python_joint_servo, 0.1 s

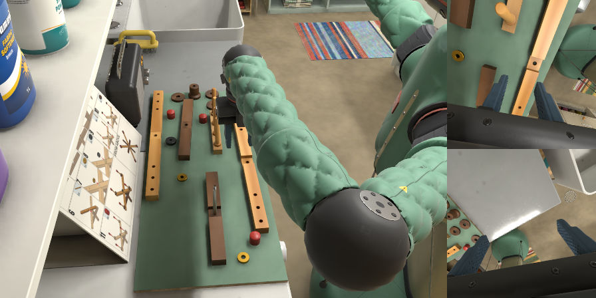R joints 122 54 -98 99 -69 105 -134, 734 -333 269, 0 0 -100, 0 -100 0, 110. L joints 134 58 -119 132 113 -83 0, 544 240 107, 0 1 -100, -92 -39 0, 44. Torso joints 460. Camera 399 1017 769, 17 -73 -66, -97 -24 1
right.servo_j([2.132, 0.936, -1.710, 1.721, -1.197, 1.827, -2.331])
right.gripper.move(0.110)
left.servo_j([2.343, 1.010, -2.076, 2.306, 1.965, -1.450, -0.004])
left.gripper.move(0.044)
torso.move(0.460)

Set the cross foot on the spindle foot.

left.servo_j([2.297, 0.985, -2.073, 2.343, 1.926, -1.407, -0.005])
